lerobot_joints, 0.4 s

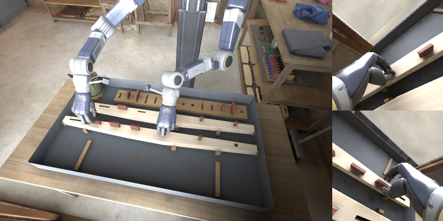R joints 59 56 -75 66 51 -52 3, 598 -381 99, -2 0 -100, 100 2 -2, 22, tips 15 28 125, 23 65 125, 7 65 125, -10 40 66, -21 39 60. L joints -15 39 -31 60 -10 -63 47, 598 -51 79, 8 -2 -100, -100 2 -8, 6, tips 14 -38 124, 22 -59 125, 6 -58 125, -10 -43 56, -22 -41 51. Torso joints 580. Base. Camera 966 37 744, -58 -11 -80, -18 98 -1
{"right_j1.pos": 59.1, "right_j2.pos": 55.8, "right_j3.pos": -75.3, "right_j4.pos": 66.5, "right_j5.pos": 51.4, "right_j6.pos": -52.4, "right_j7.pos": 3.1, "right_grip.pos": 23, "right_thumb_x.pos": 14.9, "right_thumb_y.pos": 28.2, "right_thumb_z.pos": 124.7, "right_index_x.pos": 23.4, "right_index_y.pos": 65.3, "right_index_z.pos": 125.3, "right_middle_x.pos": 6.6, "right_middle_y.pos": 65.5, "right_middle_z.pos": 125.3, "right_ring_x.pos": -9.9, "right_ring_y.pos": 40.2, "right_ring_z.pos": 66.2, "right_little_x.pos": -21.1, "right_little_y.pos": 38.8, "right_little_z.pos": 59.6, "left_j1.pos": -15.0, "left_j2.pos": 38.6, "left_j3.pos": -31.3, "left_j4.pos": 60.2, "left_j5.pos": -9.5, "left_j6.pos": -62.9, "left_j7.pos": 47.2, "left_grip.pos": 6, "left_thumb_x.pos": 14.3, "left_thumb_y.pos": -37.8, "left_thumb_z.pos": 123.8, "left_index_x.pos": 22.5, "left_index_y.pos": -58.5, "left_index_z.pos": 124.9, "left_middle_x.pos": 5.9, "left_middle_y.pos": -58.1, "left_middle_z.pos": 124.7, "left_ring_x.pos": -9.8, "left_ring_y.pos": -43.4, "left_ring_z.pos": 55.8, "left_little_x.pos": -21.8, "left_little_y.pos": -41.4, "left_little_z.pos": 50.6, "t1.pos": 579.9, "forward.pos": 0.0, "left.pos": 0.0, "turn_left.pos": 0.0}

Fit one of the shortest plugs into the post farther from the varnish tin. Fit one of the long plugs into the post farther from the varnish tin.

{"right_j1.pos": 62.5, "right_j2.pos": 54.6, "right_j3.pos": -76.0, "right_j4.pos": 70.9, "right_j5.pos": 50.1, "right_j6.pos": -54.2, "right_j7.pos": 3.7, "right_grip.pos": 23, "right_thumb_x.pos": 14.9, "right_thumb_y.pos": 27.5, "right_thumb_z.pos": 123.9, "right_index_x.pos": 23.3, "right_index_y.pos": 66.2, "right_index_z.pos": 125.8, "right_middle_x.pos": 6.6, "right_middle_y.pos": 65.6, "right_middle_z.pos": 125.2, "right_ring_x.pos": -9.9, "right_ring_y.pos": 40.2, "right_ring_z.pos": 66.3, "right_little_x.pos": -20.9, "right_little_y.pos": 39.1, "right_little_z.pos": 59.7, "left_j1.pos": -15.2, "left_j2.pos": 38.4, "left_j3.pos": -31.4, "left_j4.pos": 59.0, "left_j5.pos": -9.5, "left_j6.pos": -62.3, "left_j7.pos": 47.4, "left_grip.pos": 0, "left_thumb_x.pos": 19.6, "left_thumb_y.pos": -72.6, "left_thumb_z.pos": 105.9, "left_index_x.pos": 20.1, "left_index_y.pos": -40.8, "left_index_z.pos": 117.8, "left_middle_x.pos": 5.0, "left_middle_y.pos": -41.3, "left_middle_z.pos": 116.0, "left_ring_x.pos": -9.9, "left_ring_y.pos": -43.5, "left_ring_z.pos": 55.7, "left_little_x.pos": -21.5, "left_little_y.pos": -41.4, "left_little_z.pos": 50.5, "t1.pos": 579.4, "forward.pos": 0.0, "left.pos": 0.0, "turn_left.pos": 0.0}
